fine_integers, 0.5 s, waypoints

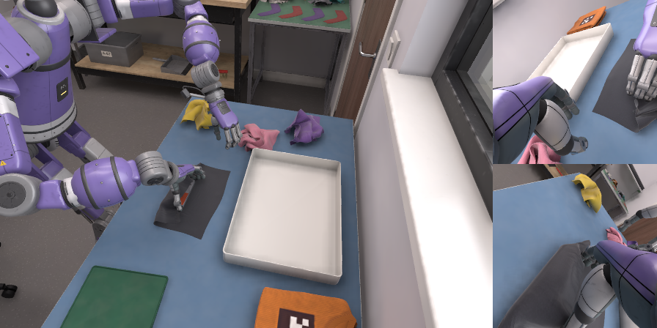R 484 -122 12, 27 -1 -96, -1 100 -2, 96, tips 15 -21 118, 21 115 119, 4 115 120, -13 115 116. L 545 62 88, 0 0 -100, -82 57 1, 39, tips 14 -20 124, 21 -74 125, 4 -74 125, -13 -75 122. Base. Camera 790 -712 762, -15 71 -69, 97 24 3
48412,-12238,1172,-123,28637,-226,9600,1530,-2129,11774,2081,11474,11871,395,11501,12001,-1283,11534,11646,54534,6221,8801,14539,-27829,-77,3940,1441,-1964,12408,2090,-7403,12516,423,-7405,12505,-1285,-7458,12184,0,0,0

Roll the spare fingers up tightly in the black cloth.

48434,-12202,1028,-37,28623,-168,9600,1522,-2150,11765,2109,11488,11890,397,11493,12053,-1272,11538,11697,54559,6210,8782,14540,-27829,-79,3951,1454,-1938,12410,2087,-7409,12514,426,-7412,12501,-1282,-7465,12180,0,-61,0
